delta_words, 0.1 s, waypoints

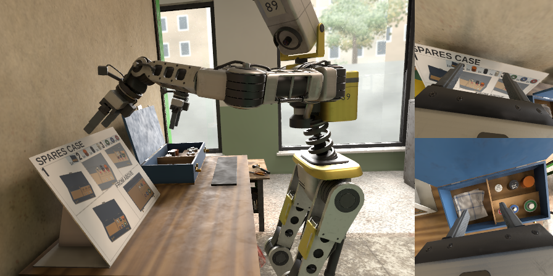R -162 183 1273, -31 95 3, 10 0 99, 68. L -316 103 804, -74 67 8, 11 0 99, 90. Base. Camera 403, -1 19 98, 100 6 0

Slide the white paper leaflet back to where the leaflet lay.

R left 11 up 16 away 3 tipaway 0 L left 23 down 5 away 2 B500500500
